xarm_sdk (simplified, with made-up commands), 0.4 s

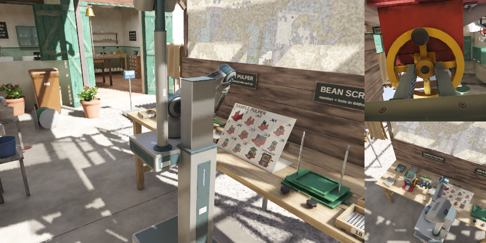R 459 -398 115, 98 2 -19, -2 100 0, 28. Base. Camera -1039 695 652, 79 -54 -31, -56 -83 0
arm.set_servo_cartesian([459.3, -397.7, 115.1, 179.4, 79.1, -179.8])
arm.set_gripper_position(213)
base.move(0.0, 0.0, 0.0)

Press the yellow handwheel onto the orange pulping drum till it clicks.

arm.set_servo_cartesian([463.4, -396.7, 114.7, 179.7, 78.5, -179.2])
arm.set_gripper_position(345)
base.move(-0.5, 0.0, -0.2)
